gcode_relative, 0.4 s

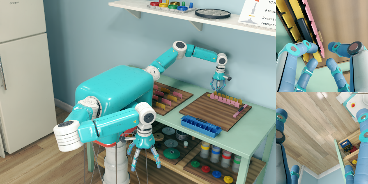R 391 -315 206, 0 0 -100, 0 100 0, 126, tips 0 -73 123, 72 0 123, 0 72 123, -72 0 123. L 320 722 101, 0 -1 -100, 39 -92 1, 28, tips 0 22 123, 19 0 122, 0 -20 122, -19 0 122. Base. Camera 923 -1171 1006, -49 75 -44, 83 56 2

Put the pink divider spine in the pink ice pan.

T1 G91 G1 X0.3 Y0.0 Z-0.1
T2 G91 G1 X67.5 Y-1.9 Z-21.0 A0.0 B0.3 C13.0 S32.2
T2 M100 (thumb) 0.0 1.6 0.7
T2 M100 (index) 4.5 0.0 1.8
T2 M100 (middle) 0.0 -3.3 1.4
T2 M100 (ring) -5.4 0.0 1.3
